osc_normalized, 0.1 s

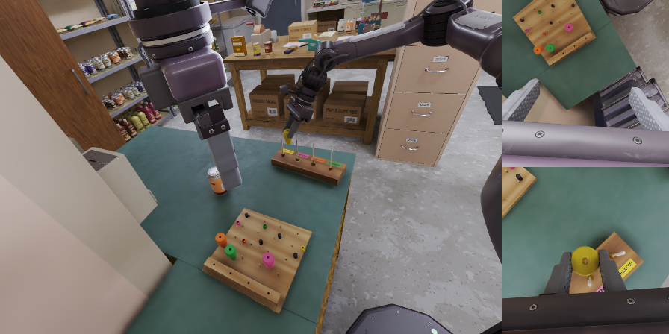R 566 -434 197, 40 30 -87, 60 -80 0, 31. L 504 86 513, 0 0 -100, -71 71 0, 110. Base. Camera 348 277 677, 38 -66 -64, -91 -37 -17

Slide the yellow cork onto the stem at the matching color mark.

[0.019, -0.105, 0.021, 0.000, 0.000, 0.000, 0.49, 0.000, 0.000, 0.000, 0.000, 0.000, 0.000, -1.00, 0.000, 0.000, 0.000]
